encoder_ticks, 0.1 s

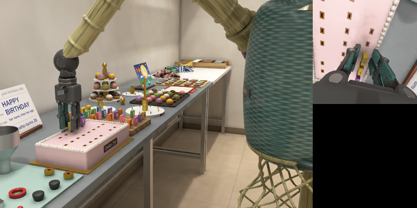R joints 133 -13 -7 95 22 -39 101, 798 -168 101, 1 0 -100, 92 -40 1, 34. Torso joints 655. Base. Camera 542 973 447, -5 -97 -23, -100 6 0
3558,1898,1968,3133,2301,1602,3199,34,655,0,0,2048

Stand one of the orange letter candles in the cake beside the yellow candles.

3576,1902,1961,3131,2296,1581,3195,34,655,0,0,2048
